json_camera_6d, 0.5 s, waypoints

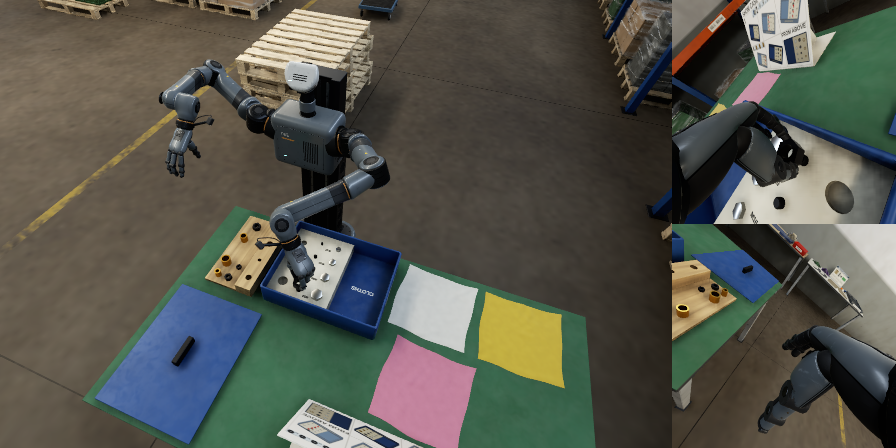R -569 -231 1401, -3 65 76, -38 69 -61, 96, tips 17 -13 122, 29 106 123, 6 107 125, -18 107 121. L -120 191 1205, -3 65 76, -63 -60 49, 18, tips 16 -22 124, 25 -68 125, 6 -44 64, -13 -42 57. Base. Camera 1985, 3 -65 -76
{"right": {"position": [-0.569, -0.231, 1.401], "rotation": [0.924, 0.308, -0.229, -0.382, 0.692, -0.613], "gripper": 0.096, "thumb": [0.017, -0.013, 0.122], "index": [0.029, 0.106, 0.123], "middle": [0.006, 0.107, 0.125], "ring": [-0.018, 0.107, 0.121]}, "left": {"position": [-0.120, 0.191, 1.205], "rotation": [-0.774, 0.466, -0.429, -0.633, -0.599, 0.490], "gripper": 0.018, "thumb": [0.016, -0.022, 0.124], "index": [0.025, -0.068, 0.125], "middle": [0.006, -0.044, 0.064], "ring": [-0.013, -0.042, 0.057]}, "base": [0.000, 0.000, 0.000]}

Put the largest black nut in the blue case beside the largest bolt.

{"right": {"position": [-0.569, -0.232, 1.401], "rotation": [0.923, 0.308, -0.229, -0.383, 0.691, -0.613], "gripper": 0.096, "thumb": [0.017, -0.013, 0.122], "index": [0.029, 0.106, 0.124], "middle": [0.006, 0.107, 0.125], "ring": [-0.018, 0.107, 0.121]}, "left": {"position": [-0.121, 0.199, 1.216], "rotation": [-0.774, 0.465, -0.430, -0.633, -0.598, 0.492], "gripper": 0.003, "thumb": [0.019, -0.037, 0.120], "index": [0.024, -0.052, 0.120], "middle": [0.006, -0.044, 0.064], "ring": [-0.013, -0.041, 0.058]}, "base": [0.000, 0.000, 0.000]}
